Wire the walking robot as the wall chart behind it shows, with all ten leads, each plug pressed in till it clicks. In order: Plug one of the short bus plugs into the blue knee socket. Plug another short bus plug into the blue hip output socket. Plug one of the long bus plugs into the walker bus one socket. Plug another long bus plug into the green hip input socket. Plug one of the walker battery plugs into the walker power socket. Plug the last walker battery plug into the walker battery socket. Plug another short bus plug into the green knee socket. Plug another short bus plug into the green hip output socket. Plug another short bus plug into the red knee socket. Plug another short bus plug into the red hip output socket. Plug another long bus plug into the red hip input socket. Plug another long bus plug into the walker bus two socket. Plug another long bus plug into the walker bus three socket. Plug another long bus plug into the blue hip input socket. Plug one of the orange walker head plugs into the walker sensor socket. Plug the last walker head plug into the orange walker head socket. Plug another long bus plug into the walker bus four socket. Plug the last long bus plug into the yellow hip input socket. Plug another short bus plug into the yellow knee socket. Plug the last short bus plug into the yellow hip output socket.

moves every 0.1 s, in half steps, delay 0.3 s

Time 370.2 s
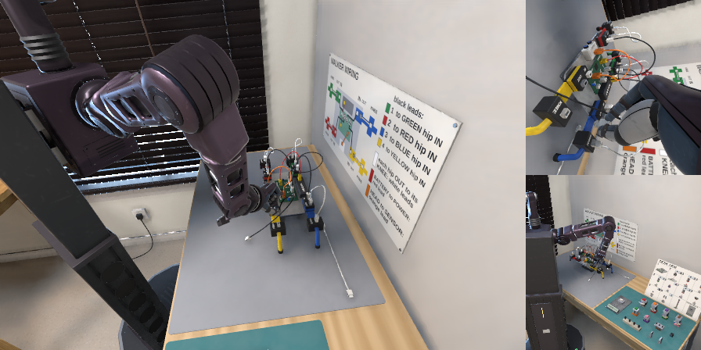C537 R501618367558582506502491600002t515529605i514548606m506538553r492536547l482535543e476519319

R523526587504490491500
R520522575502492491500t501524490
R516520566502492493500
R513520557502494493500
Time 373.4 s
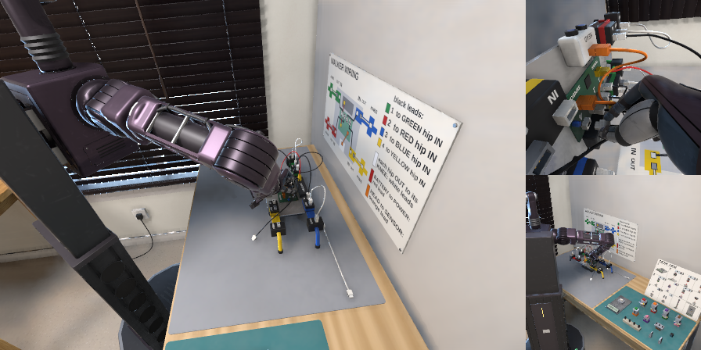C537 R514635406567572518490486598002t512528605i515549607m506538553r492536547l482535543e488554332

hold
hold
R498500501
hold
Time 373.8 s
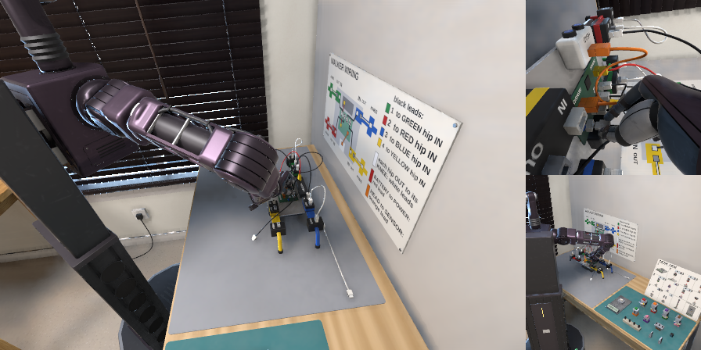C537 R514636406566572520494478597002t512528605i515549607m506538553r492536547l482535543e488556332

hold
hold
hold
hold
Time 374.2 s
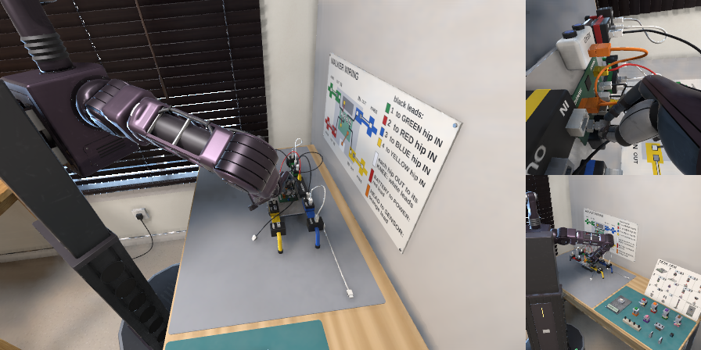C537 R514636406566572520494478597002t512528605i515549607m506538553r492536547l482535543e488556332

hold
R500502500502502499500
R500506500504504499500
R499508502504504499500
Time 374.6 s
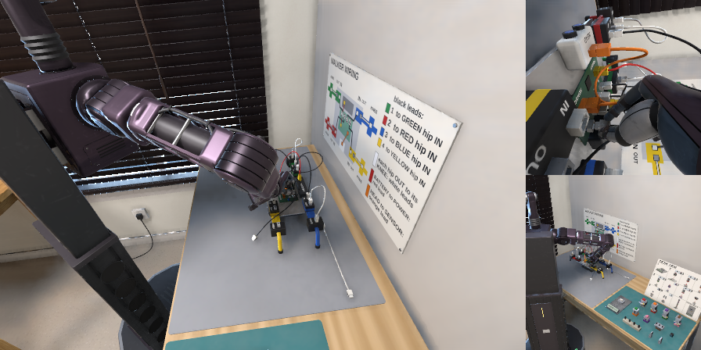C537 R514636406566572520494478597002t512528605i515549607m506538553r492536547l482535543e488556332

R499508502506504500500t502515495i501485494
R498508501509506502500t502517494i501483493
Rt503519493i502481492
Rt504521492i504479491
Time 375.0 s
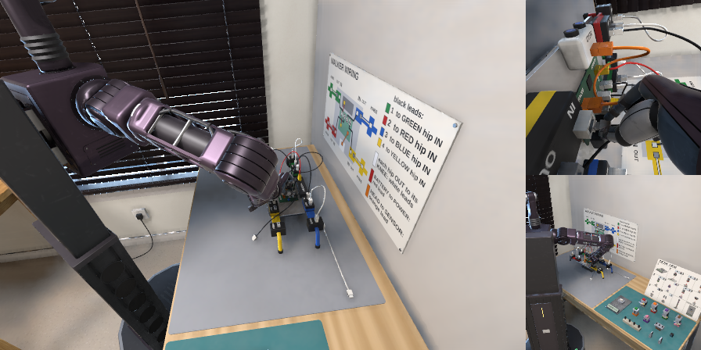C537 R514637406567571520497475597002t511528605i515549607m506538553r492536547l482535543e487558333

R501504502500500500500t505523491i504477490
Rt506525490i505475489
hold
R501504502500500500500t506524490
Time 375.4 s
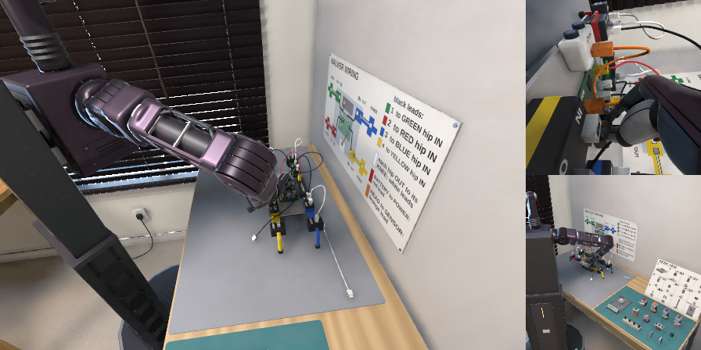C537 R514638406567571521499472596001t509529605i513549606m506538553r492536547l482535543e487559333

R501506502504502501500
R500510500511506501500
R500512500513508503500
R500514500513508503500
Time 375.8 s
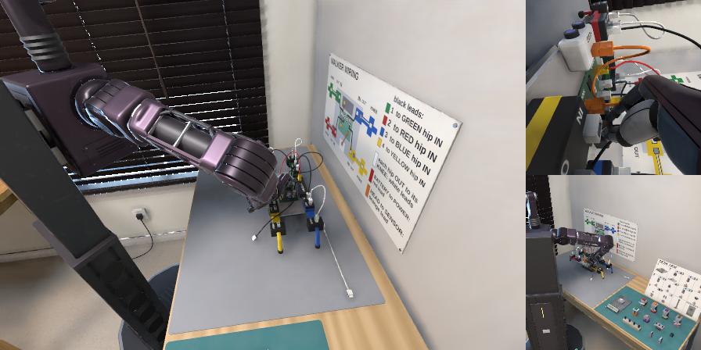C537 R514638406567571522500471596001t508530605i513549607m506538553r492536547l482535543e487559333

R501514502
hold
hold
R502500499
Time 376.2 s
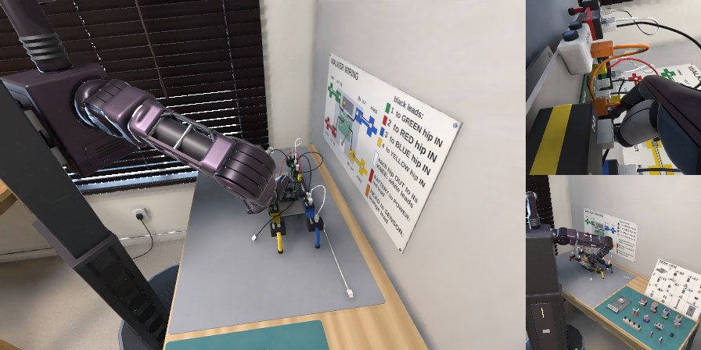C537 R514639406567570525505463593000t507531604i513550607m506538553r492536547l482535543e487562334

R502496499t508522491
Rt507516494i504481492m500500502r500500501l500500501
Rt505503498i501495497m500498506r500499503l500499502
Rt504495500i500504499m499499508r500499505l501498506
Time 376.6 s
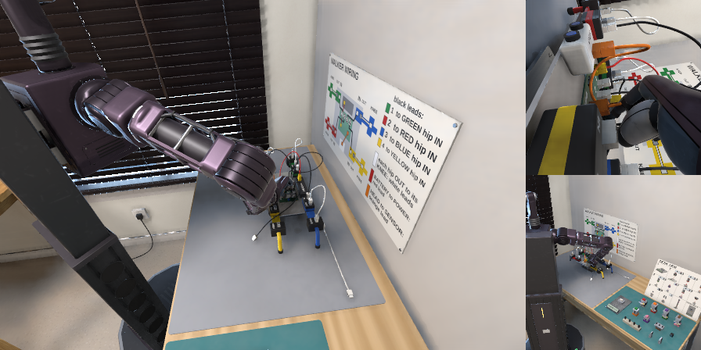C537 R514639405567570525505463593000t508531604i513550607m506538553r492536547l482535543e487562333

Rt504494500i500506499m500500504r500499504l500499504
Rt503495500i499506499m500500502
Rm500500502r500500502l500500501
Rt500499500i500501500l501499502
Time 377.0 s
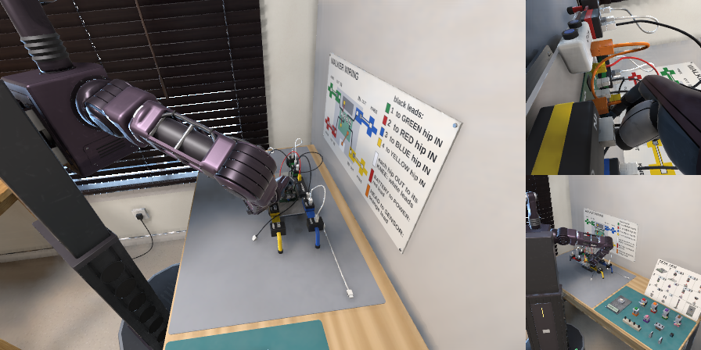C537 R514639405567570524505463593004t511527604i513552606m505537559r492535551l482533547e487561333

Rm500500502r500500502
Rt500501500
Rr500500501
hold
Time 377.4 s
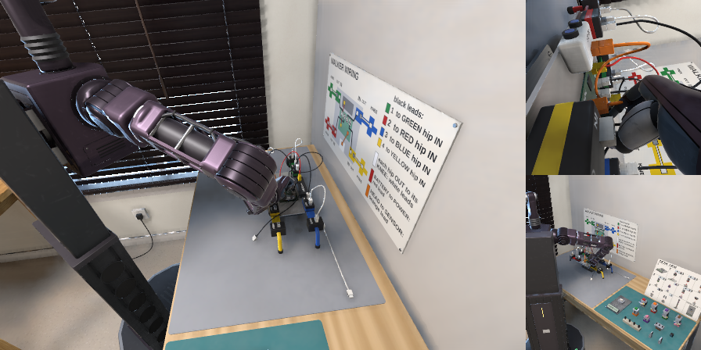C537 R514639405567570524505463593010t513523604i513556605m505537562r492534554l482533549e487562333

hold
R496494499
R491488496
R486480487
R483472476497496503500t500498500i500502500
R489468451494490508500
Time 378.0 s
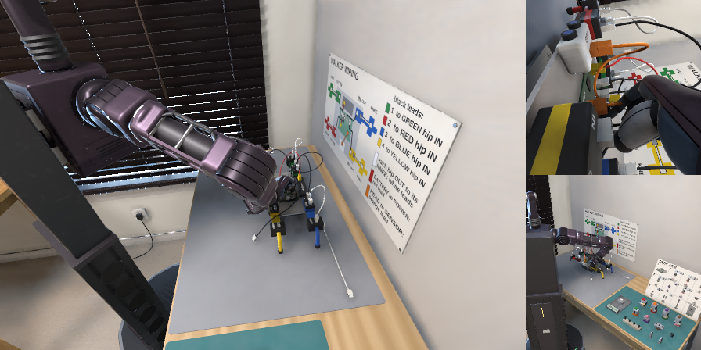C537 R514638405567570524505463593009t513524604i513555605m506537562r492534555l482532550e487561333

R493468429491484513500
R495470412488480516500t500499500
R490470409484478517500
R469470417482474519500
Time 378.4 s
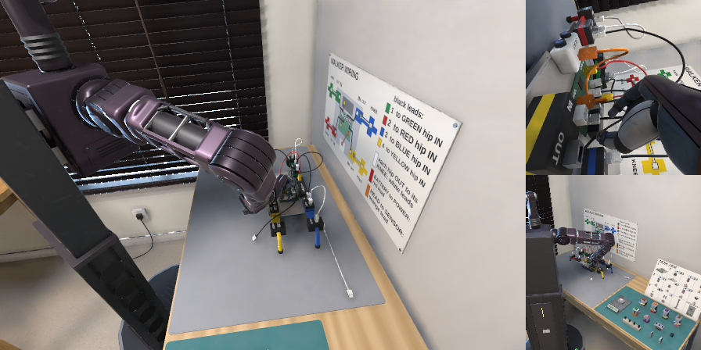C537 R511632396562574526501467594012t513522604i513557605m506537562r492534555l482532550e486549328

R446470432483474521500
R426478447481472522500e483436490
R416490458481472522500
R420516474481472522500
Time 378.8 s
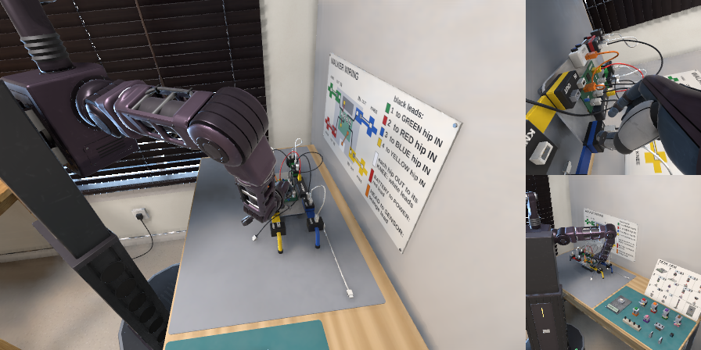C537 R507627380550583526490476596012t513522604i513557605m506537562r492534555l482532550e484535324

R425546483481472522500
R436572492483472521500
R446582500484476519500
R461576502488482516500
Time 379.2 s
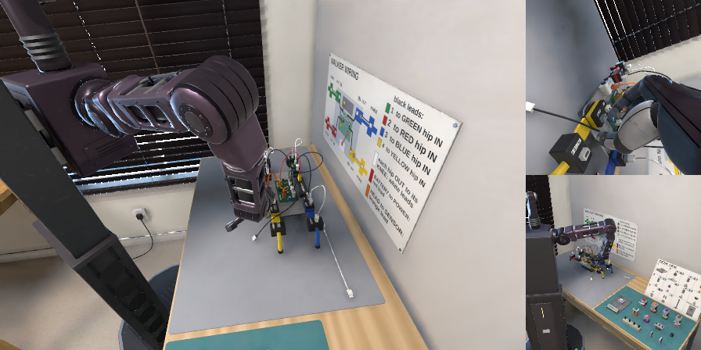C537 R491628372532592522474486596012t513522604i513557605m506537562r492534555l482532550e482525323

R474564505492488510500
R486544504
R495526503
R499512502498500501500
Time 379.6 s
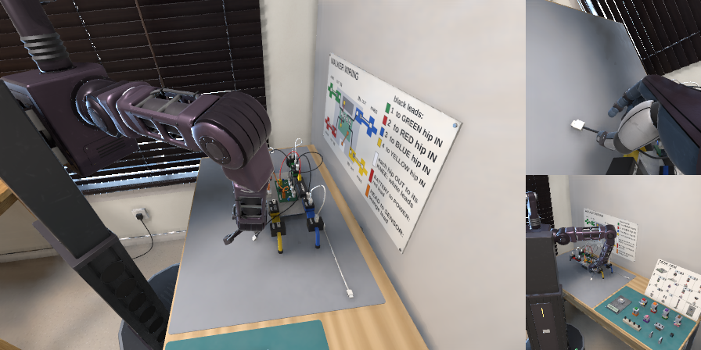C537 R481643371518597517461491592012t513522604i513557605m506537562r492534555l482532550e485537325

hold
hold
R499498502
hold
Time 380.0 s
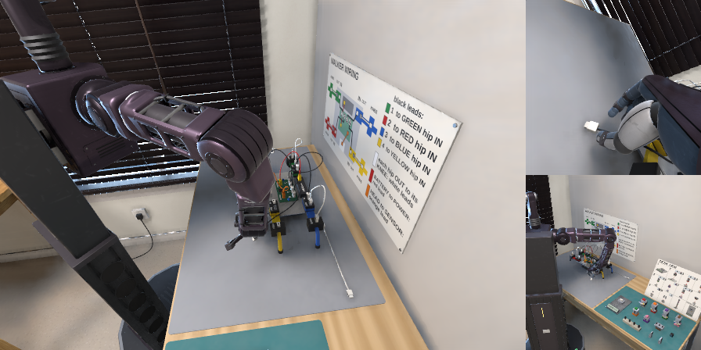C537 R480648372516597516460492591012t513522604i513557605m506537562r492534555l482532550e485544326

R499502502t500503500i500498500
R499508502502498499500t501509498i501492498m500500498r500500499l500501499
R501518504504496501500t500503500i500497500m499500500r500499500l500501500
R502526506506494500500t499497501i499502501r500499501
R502528506506496500500m500500501l500500501
R502526506
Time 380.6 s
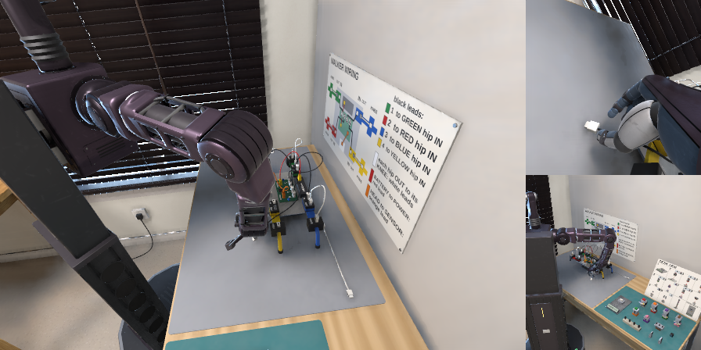C537 R480649372516597517459491591005t513527603i514553604m506537561r492534554l482533549e485546326

R500520506t500498500i500501500
R500516506
hold
hold
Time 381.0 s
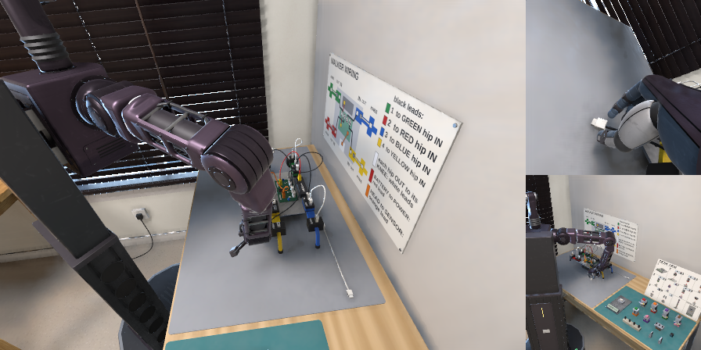C537 R480655373515597521457487590011t512522605i513556606m505537562r492533556l482533550e485552326

R498500501
Rt500506500i500495500
hold
Rt500506500i500494500
Rt500505500i500494500
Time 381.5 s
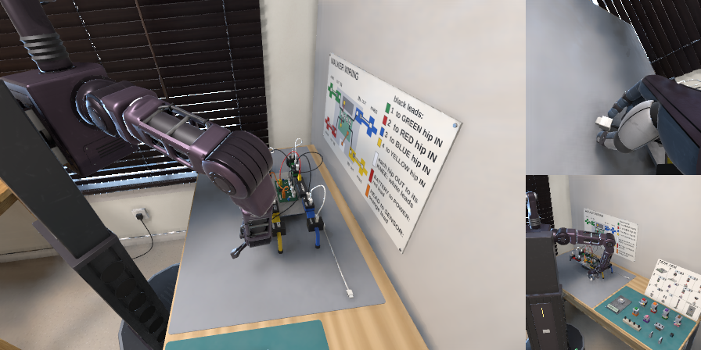C537 R481656373516597521457488590012t512522605i513556605m505537562r492533556l482533550e485553327

Rt500505500i501494500
Rt501505498i501494498
Rt501513495i502487494m500500498r500500498l500500498
Rt503520492i504480491m500500497
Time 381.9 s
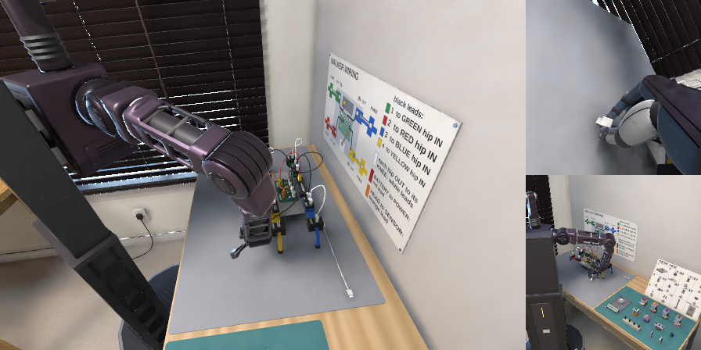C537 R481657373516597521457488590003t512528605i513551606m505537562r492533556l482533550e485553327

Rt503521491i504481491r500500497l501500498
Ri504480491m500500497l501500498
Rr500500498
Rt502520492m500500497r500500498l500500498
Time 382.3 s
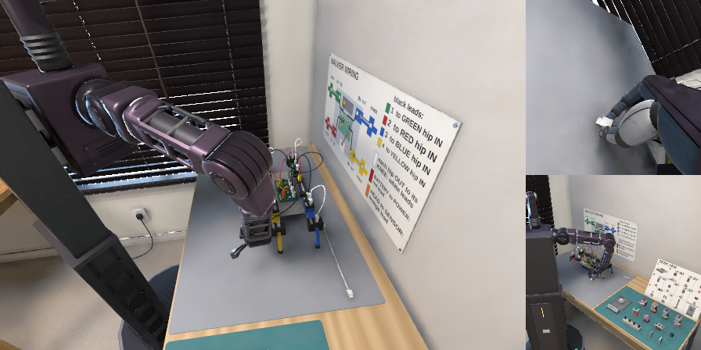C537 R481657373516597521457488590001t513529604i513549605m505537560r492533554l482533548e485553327

Rr500500498l500500498
R499496502
R499484502499498498500m500500498r500500498l500500498
R497468503501498496500
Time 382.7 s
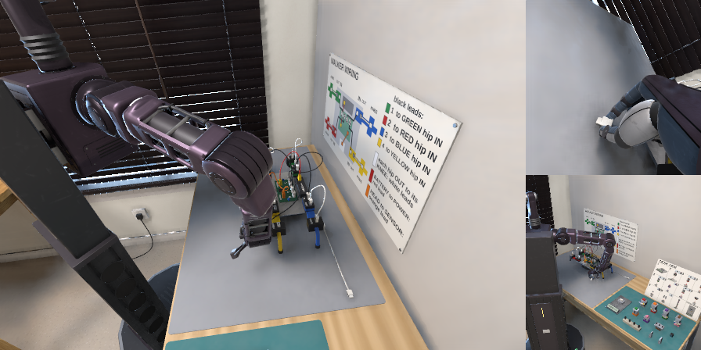C537 R480657373516597521457488590001t513529604i513549605m505537557r492533551l482533546e485553327

R490452503502500493500
R484442502505500488500m500500498r500501499l500501499
R478432504508498483500
R477426508511498478500
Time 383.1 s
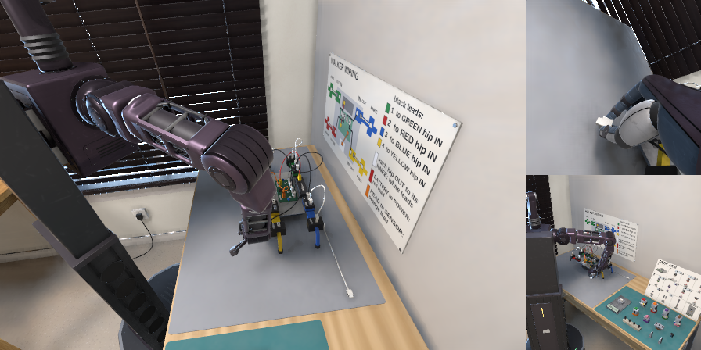C537 R480651373518596522456488589001t513529604i513549605m506537555r492533549l482533544e485547326

R483426515514500474500
R496430524516502473500m500501499r499501499l500501499
R516440535518502474500
R533450545519504478500
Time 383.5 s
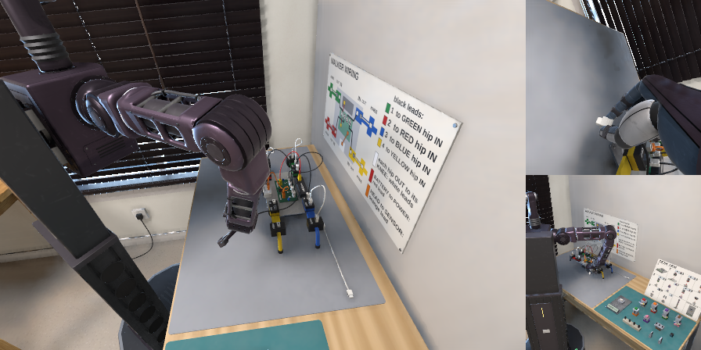C537 R477638374529592527455488588001t513529604i513549605m506537553r492534548l482534543e485538325

R545462550517508479500
R546472548511510480500r500501499
R542482542506514478500
R537488538502518477500
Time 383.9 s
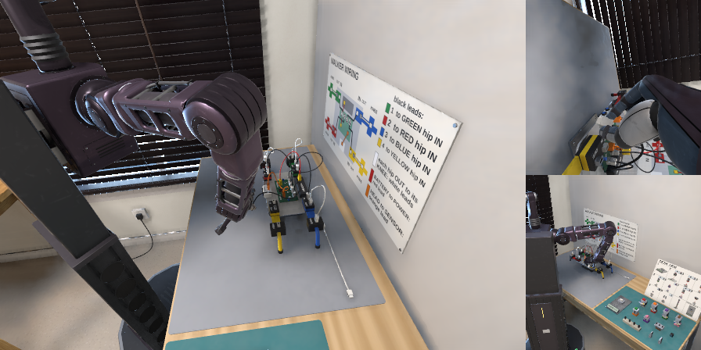C537 R483626383546581537455485588001t513529604i513549605m506538553r491535547l482535543e484530325

R529496530498522476500
R523500523496524476500
R517508516494526477500
R516514512496526476500
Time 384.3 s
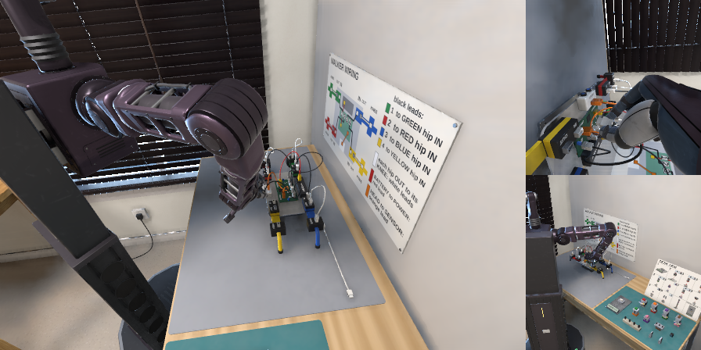C537 R492623390562571532464489593001t513529604i513549605m506538553r491536547l482535542e485534325

R513520509496524478500
R510526508497522482500
R505526505499516488500
R501524504500508494500
